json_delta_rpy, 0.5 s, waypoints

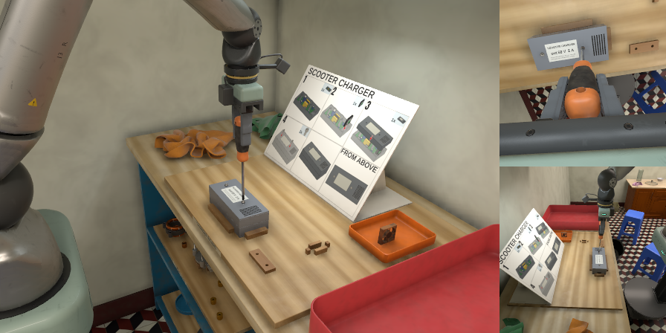R 501 124 1033, 0 0 -100, -7 -100 0, 32. Camera 119 -633 1391, 42 79 -45, 88 -47 1

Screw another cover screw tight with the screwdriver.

{"arm": {"position": {"x": 0.2, "y": -1.8, "z": 0.6}, "rotation": {"roll": -0.1, "pitch": 0.1, "yaw": 21.5}, "grip": 0.20}}
